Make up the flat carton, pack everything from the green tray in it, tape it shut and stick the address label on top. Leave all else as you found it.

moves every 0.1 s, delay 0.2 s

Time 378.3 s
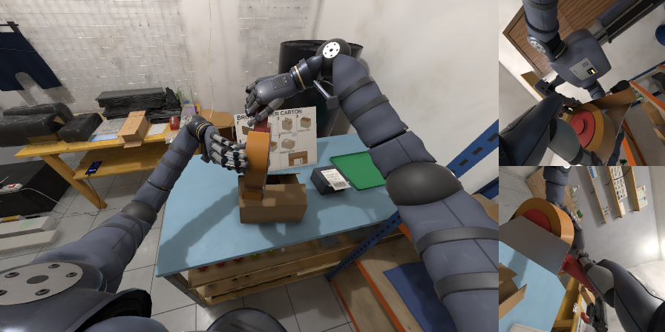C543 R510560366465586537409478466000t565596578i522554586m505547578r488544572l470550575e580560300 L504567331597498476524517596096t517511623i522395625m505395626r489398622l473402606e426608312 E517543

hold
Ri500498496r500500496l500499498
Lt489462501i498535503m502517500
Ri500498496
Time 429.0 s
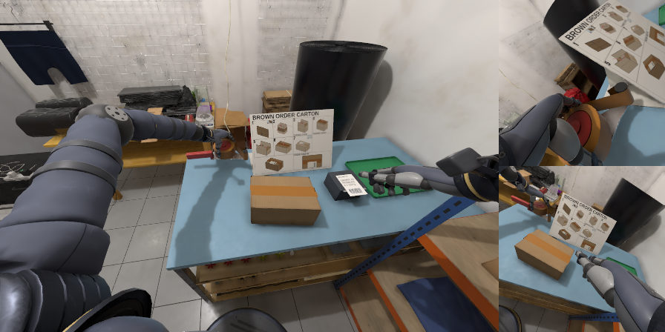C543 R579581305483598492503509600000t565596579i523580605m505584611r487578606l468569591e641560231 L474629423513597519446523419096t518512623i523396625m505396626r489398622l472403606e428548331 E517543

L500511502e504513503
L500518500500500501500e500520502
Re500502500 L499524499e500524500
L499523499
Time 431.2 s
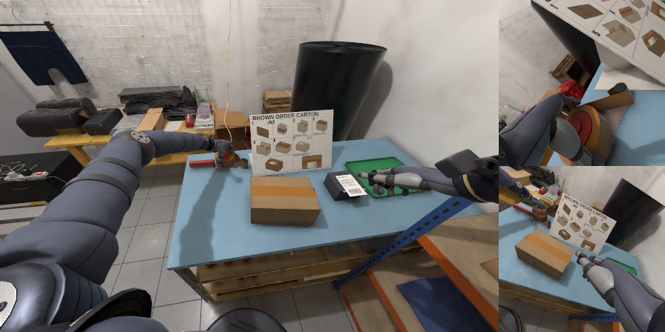C543 R579582305483598492503509600000t565596579i523580605m505584611r487578606l468569591e641561232 L473646425509598516447518417096t517521620i522389622m505387621r489390620l472397603e433564333 E517543

Lt498498501i500495494m500501500l499496496
Lt497497502i500500498
Lt499498501
Lt501499501
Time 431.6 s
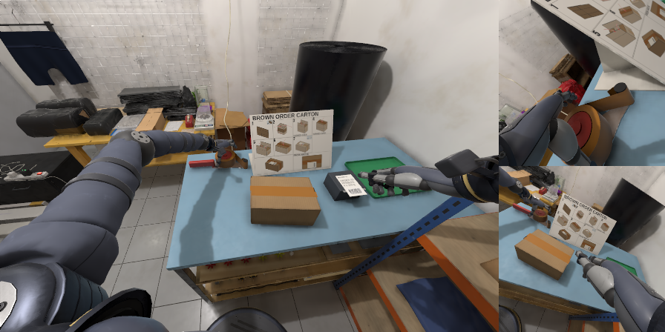C543 R579582305483598492503509600000t565596579i523580605m505584611r487578606l468569591e641561232 L473646425509598516447518417096t516534610i521375612m504375613r488376610l471381591e433564333 E517543

Lt501499501
L500498500
L500490500
L500477500
L500468500
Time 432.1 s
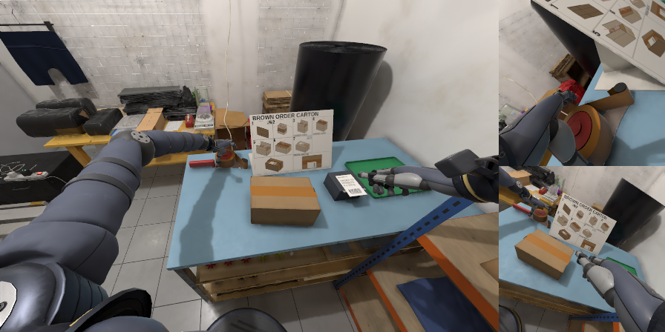C543 R579582305483598492503509600000t565596579i523580605m505584611r487578606l468569591e641561232 L473646425509598516447518417096t515531612i521376612m504376613r488375609l471379589e433564333 E517543

L499466499
L500471499
L500478500
L500487500
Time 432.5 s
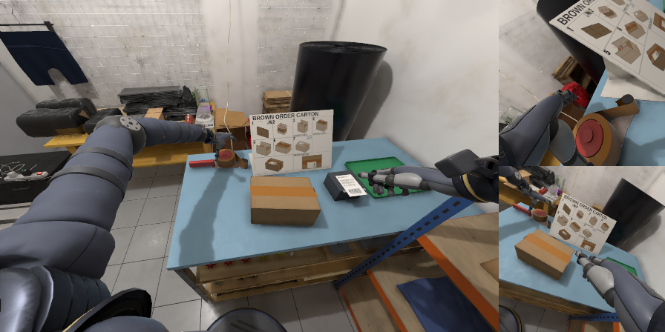C543 R579582305483598492503509600000t565596579i523580605m505584611r487578606l468569591e641561232 L473633425509598516447518417096t515531612i521376612m504376613r488375609l471379589e431553333 E517543

hold
L500499501
hold
hold
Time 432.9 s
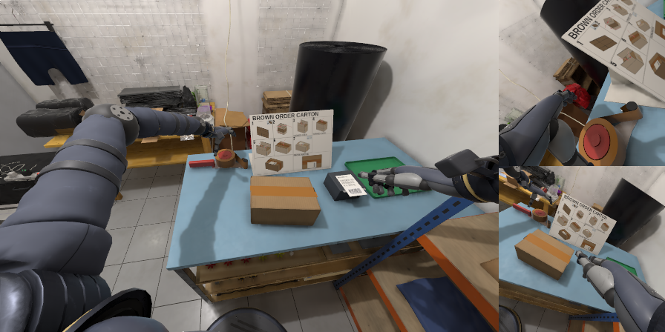C543 R579582305483598492503509600000t565596579i523580605m505584611r487578606l468569591e641561232 L473627425509598516447518417096t515531612i521376612m504376613r488375609l471379589e430548332 E517543

L500488499
L500469499
L500456500e496473494
L501454500e495476492
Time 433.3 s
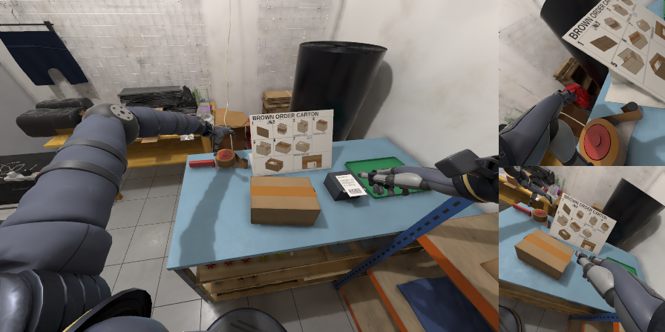C543 R579582305483598492503509600000t565596579i523580605m505584611r487578606l468569591e641561232 L473627425509598516447518417096t515531612i521376612m504376613r488375609l471379589e431547332 E517543

L500455500e495478492
L499455500e496478493
L500455500e498479493
L500455500e498483493
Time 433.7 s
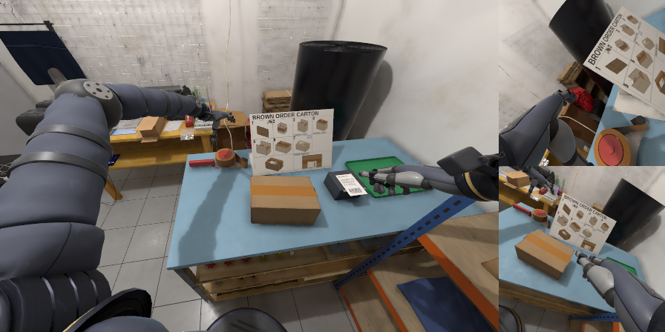C543 R579581305483598492503509600000t565596579i523580605m505584611r487578606l468569591e641561232 L473605425509598516447518417096t515531612i521376612m504376613r488375609l471379589e428535329 E517543

L501455500e496488494
L500455500e494493495
L499467500e496496497
L499487500e498499499
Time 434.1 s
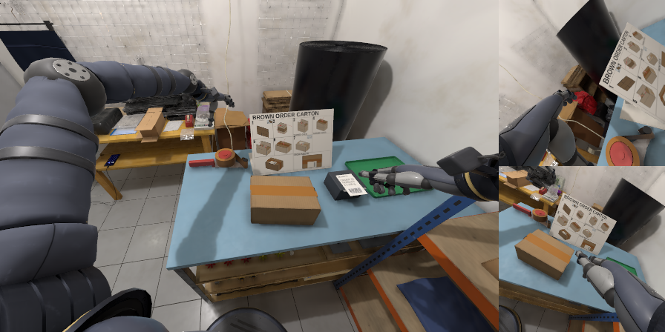C543 R579581305483598492503509600000t565596579i523580605m505584611r487578606l468569591e641561232 L474585425509598516447518417096t515531612i521376612m504376613r488375609l471379589e427527326 E517543

hold
hold
L500500500
hold
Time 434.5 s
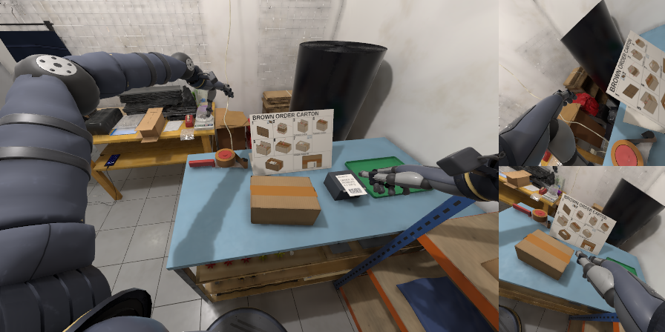C543 R579581305483598492503509600000t565596579i523580605m505584611r487578606l468569591e641561232 L473576425509598516447518417096t515531612i521376612m504376613r488375609l471379589e426526325 E517543

B500500499
B500500493
B500500481
B500500468
R502500499 L504500499 B500500458
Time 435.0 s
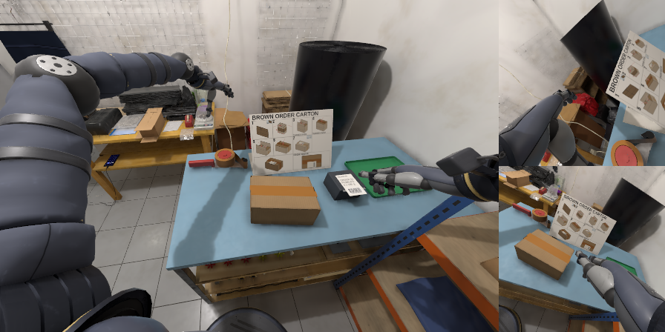C543 R579581305483598492503509600000t565596579i523580605m505584611r487578606l468569591e641561232 L473576425509598516447518417096t515531612i521376612m504376613r488375609l471379589e426526325 E517543

B500500448
R501500499 B500500440
R501500499 L501499500 B500500433
B500500429
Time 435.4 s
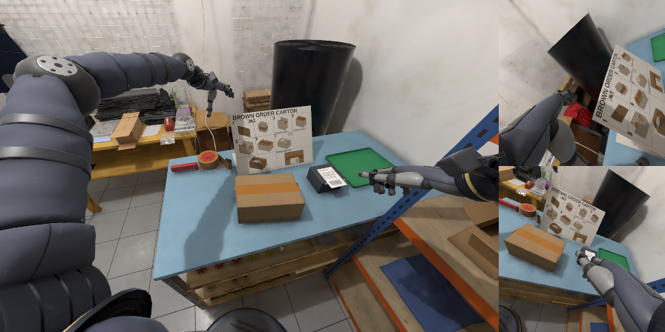C543 R579581305483598492503509600000t565596579i523580605m505584611r487578606l468569591e641561232 L474577425509598516447518417096t515531612i521376612m504376613r488375609l471379589e426526325 E517543

B499500426
B499500425
L500500499 B499500425
B499500428
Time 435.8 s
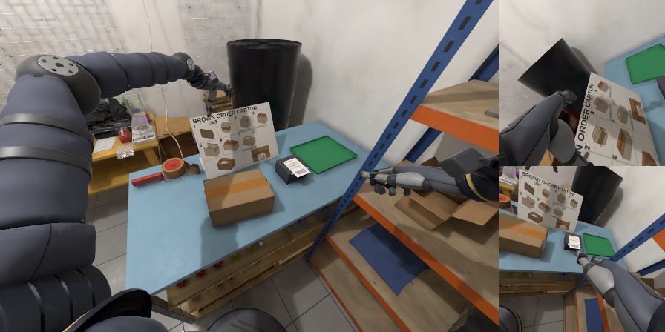C543 R580581305483598492503509600000t565596579i523580605m505584611r487578606l468569591e641561231 L474577425509598516447518417096t515531612i521376612m504376613r488375609l471379589e426526325 E517543

B499500434
B499500441
B499500450
L498499500 B499500460
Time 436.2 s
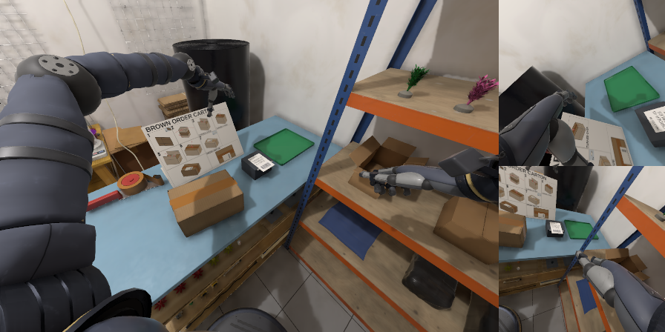C543 R579581305483598492503509600000t565596579i523580605m505584611r487578606l468569591e641561232 L474577425509598516447518417096t515531612i521376612m504376613r488375609l471379589e426526325 E517543

B499500471
R498500501 L498500500 B499500483
L497500500
L497500500
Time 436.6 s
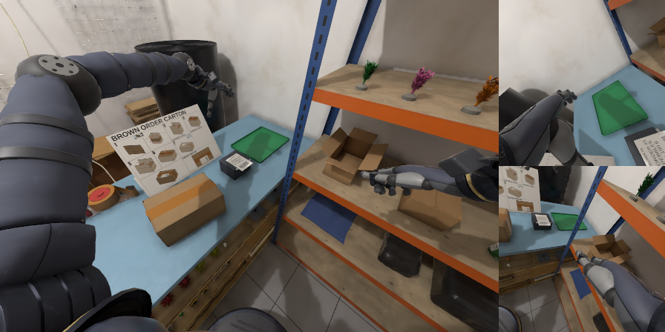C543 R579581305483598492503509600000t565596579i523580605m505584611r487578606l468569591e641561232 L474576425509598516447518417096t515531612i521376612m504376613r488375609l471379589e426526326 E517543

hold
hold
hold
hold
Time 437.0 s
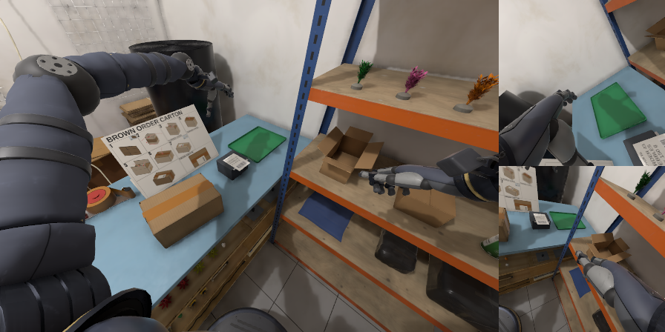C543 R579581305483598492503509600000t565596579i523580605m505584611r487578606l468569591e641561232 L473576425509598516447518417096t515531612i521376612m504376613r488375609l471379589e426526325 E517543

Lt500499501i500501502
Lt500495504i500506506m500503503r500502502
Lt500489508i500510508m500510508r500507505l500503504
Lt499484509i500513508m500510508r500513509l501509508
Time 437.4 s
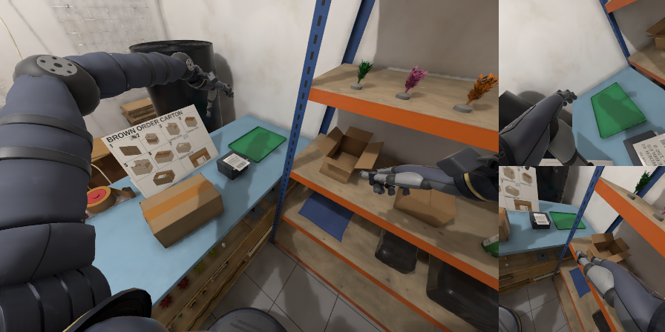C543 R579581305483598492503509600000t565596579i523580605m505584611r487578606l468569591e641561232 L473576425509598516447518417096t515531612i521376612m504376613r488375609l471379589e426526325 E517543

Lt502487507i500513507m500514509r500510507l501512510
Lt501492503r500511507l500508507
Ll500504504
Ll500504503
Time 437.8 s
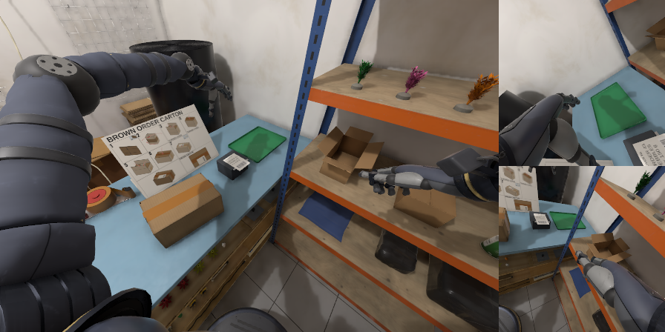C543 R579581305483598492503509600000t565596579i523580605m505584611r487578606l468569591e641561232 L473576425509598516447518417096t514518621i521388621m504385621r488384616l471386595e426526325 E517543

Ll501504503
L501500500t499500500
L506500499501501498500
L514500498502503494500
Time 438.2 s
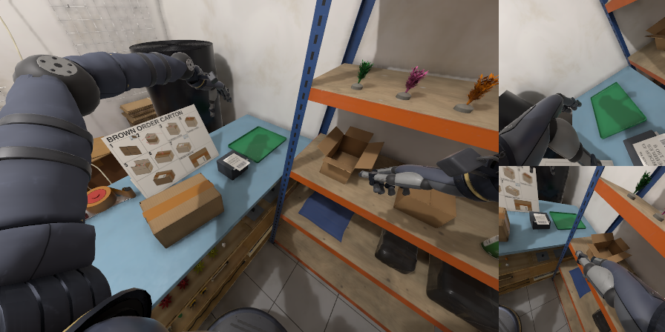C543 R579581305483598492503509600000t565596579i523580605m505584611r487578606l468569591e641561232 L473576425509598516447518417096t516512623i521394624m504393626r488393622l472394601e426526325 E517543

L521500497503505490500
L528497497505506487500e495510503
L533493496506506484500e495510502
L535489495507505481500e492514502
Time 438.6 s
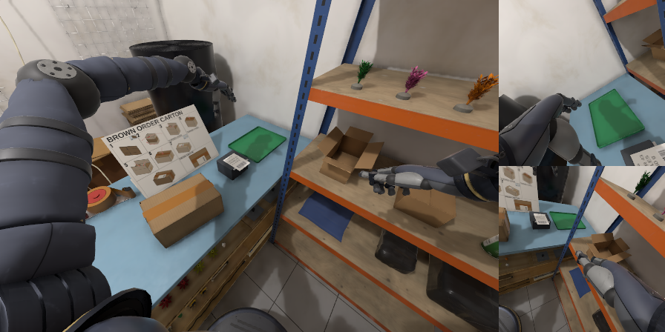C543 R579581305483598492503509600000t565596579i523580605m505584611r487578606l468569591e641561232 L480576425518597518445525420096t515512623i521394624m504393626r488393622l472396602e424529326 E517543

L533484495509503479500e488518501
L529478495510500477500e486520500
L521474497509496476500e485521499
L512471498508492476500e484523498
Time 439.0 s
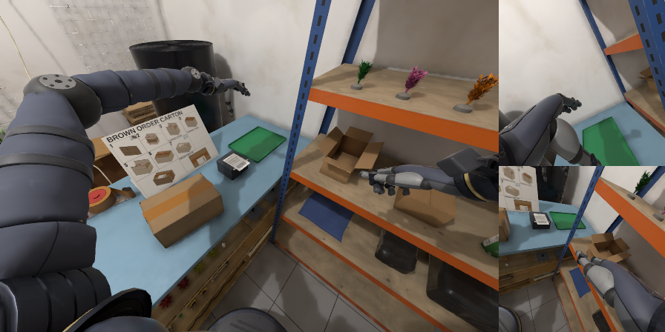C543 R579581305483598492503509600000t565596579i523580605m505584611r487578606l468569591e641561232 L496571423545586526449548429096t515512623i521394624m504393626r488393622l472396602e421534326 E517543

L501470500506488478500
L490474501502485480500e482526495
L480479499498483483500e481524493
L472487496494482488500e480523491
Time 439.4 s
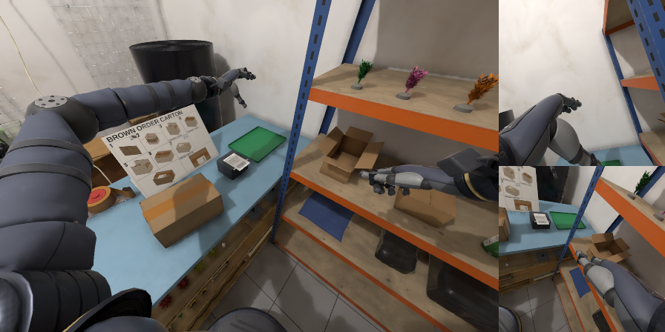C543 R579581305483598492503509600000t565596579i523580605m505584611r487578606l468569591e641561232 L502558423566562542478570432096t515512623i521394624m504393626r488393622l472396602e414543325 E517543

L469495492490483492500e480521489
L468503485486486497500e480520488
L470510476482490502500e480518487
Re499501501 L472514467481494506500e480515485
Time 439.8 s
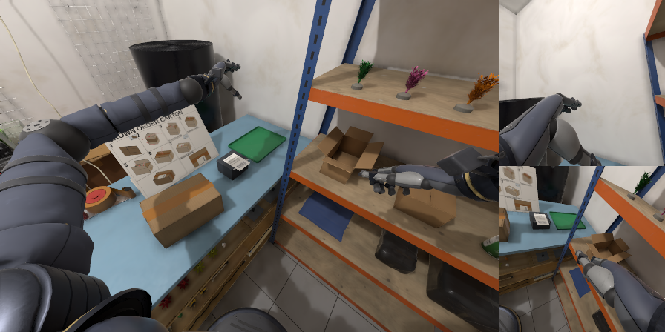C543 R579581305483598492503509600000t565596579i523580605m505584611r487578606l468569591e641561232 L491551422564553555511565425096t515512623i521394624m504393626r488393622l472396602e406553321 E517543

L476517459480500509500e482514484
L480515451480506511500e483510484
L484515444482510513500e483508483
L486513440484514515500e484506483
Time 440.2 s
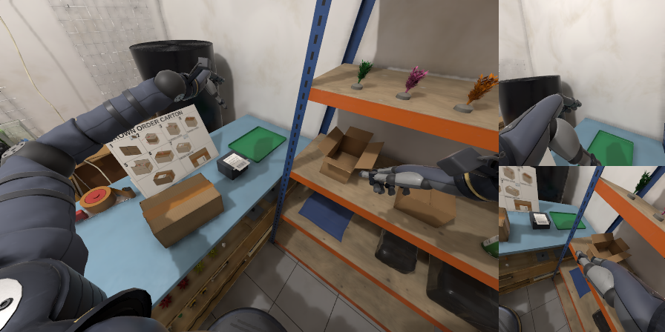C543 R579581305483598492503509600000t565596579i523580605m505584611r487578606l468569591e641561232 L479557410556569547517546413096t515512623i521394624m504393626r488393622l472396602e397560314 E517543

L487510438485517516500e487503485
L487509438487519516500e487503485
L486507441489519515500e490501487
L486505446491519514500e491500488
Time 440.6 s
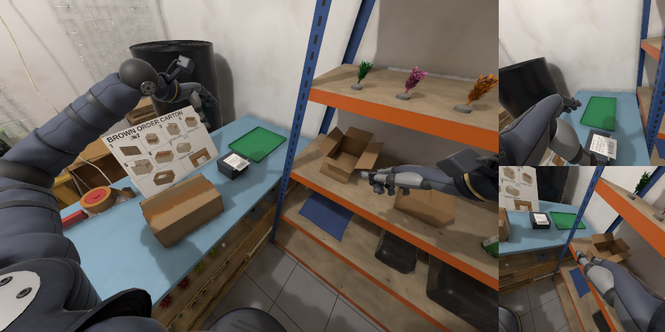C543 R579581305483598492503509600000t565596579i523580605m505584611r487578606l468569591e641561232 L472564384545588518495523403096t515512623i521394624m504393626r488393622l472396602e389563307 E517543

L487504452492518513500e493497490
L488503459494516511500e495498492
L490502468495513509500e495501494
L492502476496510507500e498500497
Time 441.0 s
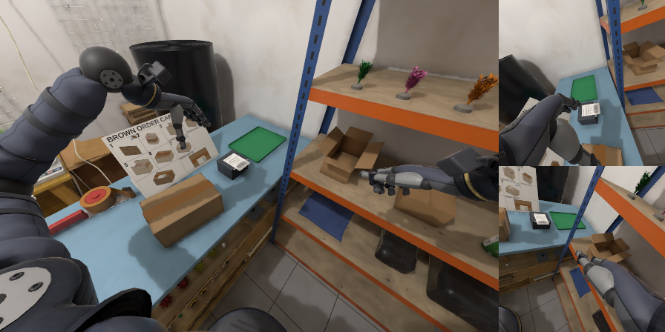C543 R579581305483598492503509600000t565596579i523580605m505584611r487578606l468569591e641561232 L464568354523597492461501408096t515512623i521394624m504393626r488393622l472396602e385563300 E517543

L495500485498507504500e499500498
L498500493499503502500
hold
hold
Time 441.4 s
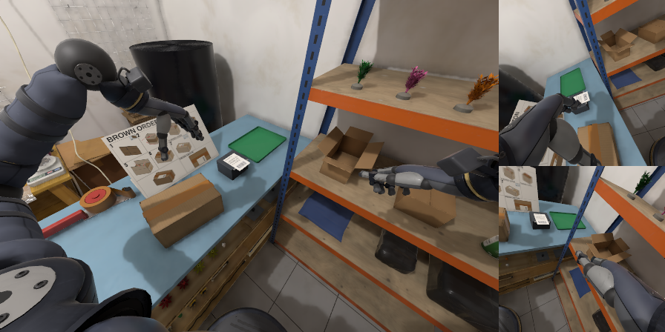C543 R579581305483598492503509600000t565596579i523580605m505584611r487578606l468569591e641561232 L460568343510598485447492415096t515512623i521394624m504393626r488393622l472396602e383563298 E517543

hold
hold
L500501501
hold
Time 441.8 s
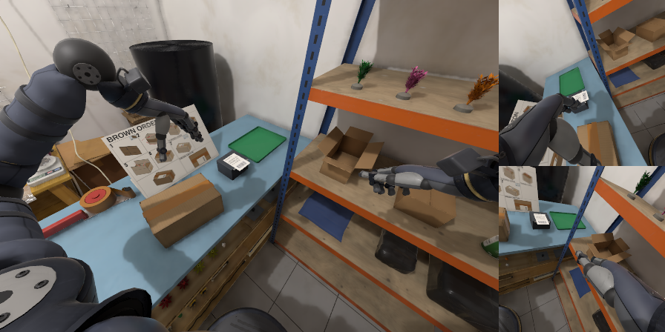C543 R579581305483598492503509600000t565596579i523580605m505584611r487578606l468569591e641561232 L460568342509598484447491416096t515512623i521394624m504393626r488393622l472396602e383563298 E517543

hold
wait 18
L509514510504495501500t500491502i500503501m500504500r500504500l500502501
L517527519509489503500t500482502i500511501m500512500r500512500l500508505
L520530522511487503500t500483501i500511501r500512500
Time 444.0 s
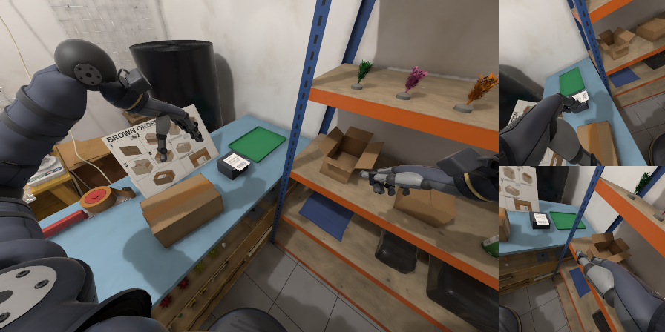C543 R579581305483598492503509600000t565596579i523580605m505584611r487578606l468569591e641561232 L460569342510598484447491416096t515512623i521394624m504393626r488393622l472396602e383563298 E517543

L520528521512487503500t500488500i500512500m500511500r500511500
L519526519512487503500t500489500i500511500m500511500r500511500l500506503
L519525517512486503500t500486500i500511500m500512500r500512500l501513503
L519524516511486503500t500486500i500511500m500512500r500512500l501518502
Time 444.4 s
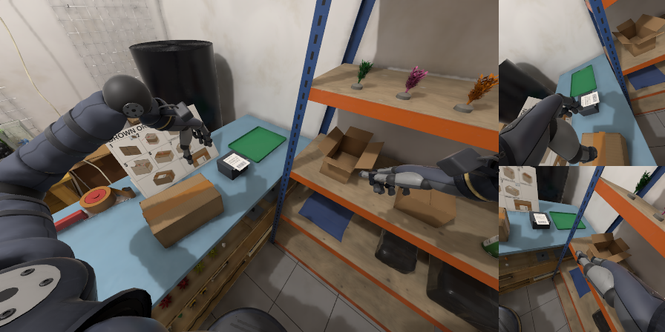C543 R579581305483598492503509600000t565596579i523580605m505584611r487578606l468569591e641561232 L466579351507600498461501408075t515495624i521406626m504404626r488405622l472403606e387569303 E517543

L519522516511487504500t500489500i500511500m500512500r500512500l500514501
L519521516512487504500t500498500i500512500m500512500r500512500l500511500
L519520515512487503500t500498500i500506500m500506500r500505500l500505500
L519519513511487503500t500498500i500505500m500505500r500504500l500504500
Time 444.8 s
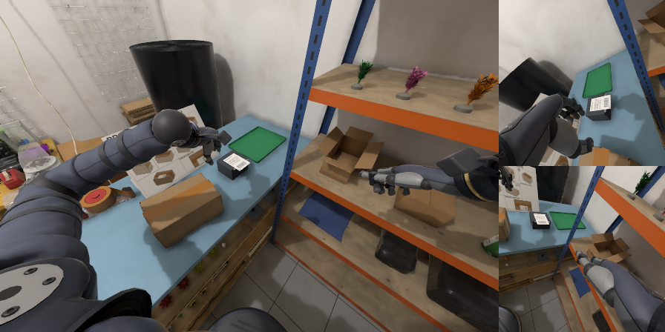C543 R579581305483598492503509600000t565596579i523580605m505584611r487578606l468569591e641561232 L475591360499598518482517403042t515478625i521422626m504421626r488422622l473422609e397577312 E517543

L519517513511487503500t501492498i500504499m500502499
L519516513512487504500t500499500i500502500m499502500
L519516512512487504500
L518515511511487503500m500501500
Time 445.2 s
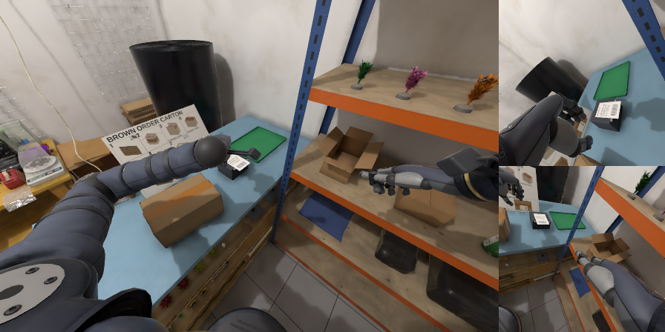C543 R579581305483598492503509600000t565596579i523580605m505584611r487578606l468569591e641561232 L483599367490594533501534406030t515475624i521431625m505430625r488429622l472428609e411586319 E517543

L518514511511487503500
L519513511512487503500
L519512511512487503500e541525497
L518512510511487504500e544536487
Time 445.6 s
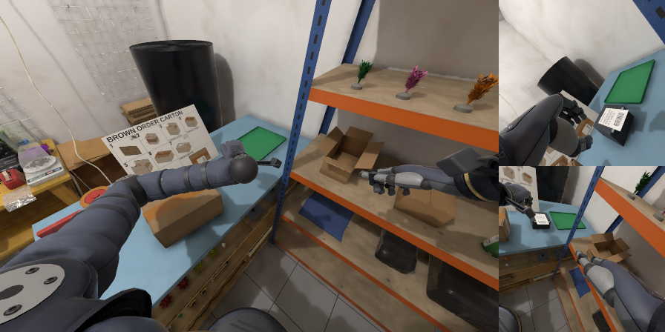C543 R579581305483598492503509600000t565596579i523580605m505584611r487578606l468569591e641561232 L491606373477586546517550415030t515476625i521431626m504431625r488430622l472428609e427593323 E517543

L517513509511487504500e544533485
L517512509511487503500e542524487
L518511509511487503500e542516488
L518510509512487503500e542510489
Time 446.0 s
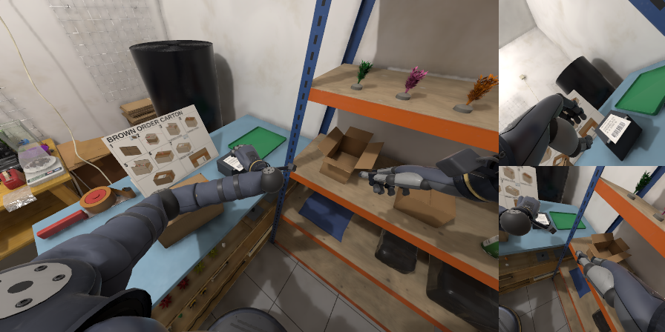C543 R579581305483598492503509600000t565596579i523580605m505584611r487578606l468569591e641561232 L499611378463576554530564430030t515476625i521431626m504431625r488430622l472428609e446605320 E517543

L518510509512487504500e543505489
L518509509511487504500e545500490
L517507507510489503500e543496491
L510504504506494501500
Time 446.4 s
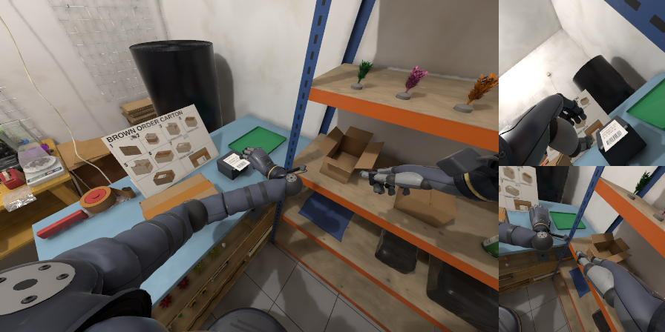C543 R579581305483598492503509600000t565596579i523580605m505584611r487578606l468569591e641561232 L506615382448564556539577449030t515476625i521431626m504431625r488430622l472428609e465610315 E517543

L502502501502498500500
hold
L499500500
L500501501
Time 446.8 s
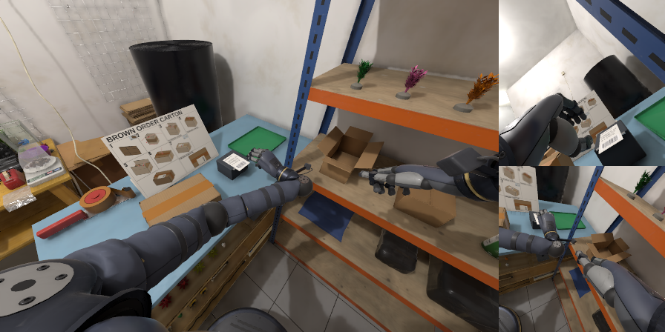C543 R579581305483598492503509600000t565596579i523580605m505584611r487578606l468569591e641561232 L510617384440557556542582461030t515476625i521431626m504431625r488430622l472428609e477609312 E517543

L498506503501500501500
L495512505502500502500
L491521508502499503500e500499500
L489528511503499503500e502495503
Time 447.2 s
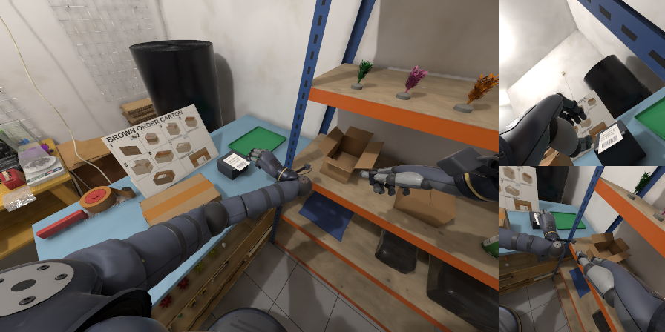C543 R579581305483598492503509600000t565596579i523580605m505584611r487578606l468569591e641561232 L510618385439556556541583462030t515476625i521431626m504431625r488430622l472428609e477609312 E517543

L488529513503499503500e504493504
L488526513503499503500e509493502
L488522512502499503500e511494500
L488518511501499502500e511495500
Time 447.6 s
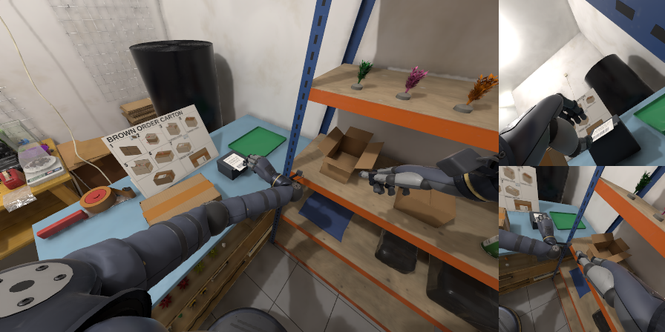C543 R579581305483598492503509600000t565596579i523580605m505584611r487578606l468569591e641561232 L505629390436551558537586466030t515476625i521431626m504431625r488430622l472428609e478607313 E517543

L488512511501499501500
L488507511
L488505510
L489503510
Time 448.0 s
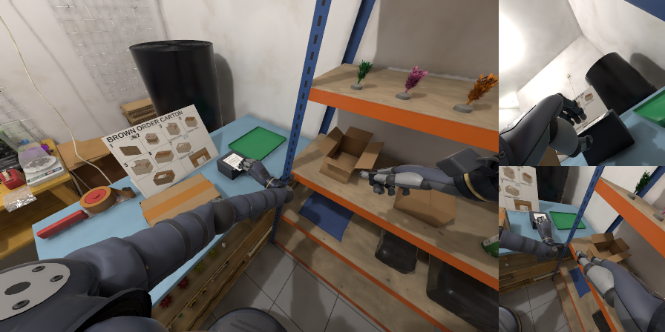C543 R579581305483598492503509600000t565596579i523580605m505584611r487578606l468569591e641561232 L501636394433547558535588469030t515476625i521431626m504431625r488430622l472428609e483605313 E517543

L491501508
L494500505
hold
L499500501
